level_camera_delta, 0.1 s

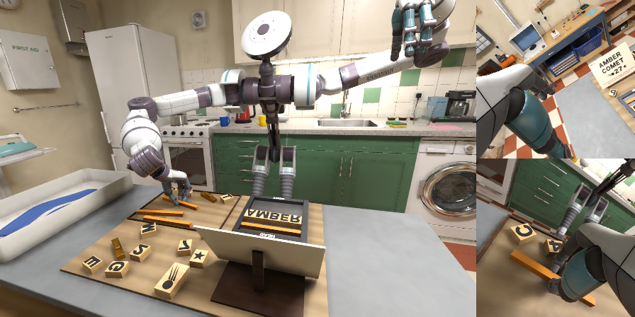R -268 437 806, 2 100 6, 49 -6 87, 10, tips 22 44 153, 30 75 154, 6 74 154. L 444 -58 646, 0 100 0, 31 0 95, 119, tips 21 14 152, 30 -130 154, 6 -130 154. Base. Camera 1288, -2 32 95, 100 5 0

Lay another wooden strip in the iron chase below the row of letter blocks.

R500486500500500500490t502515495i500491497m500495498 L500500500 B500500500
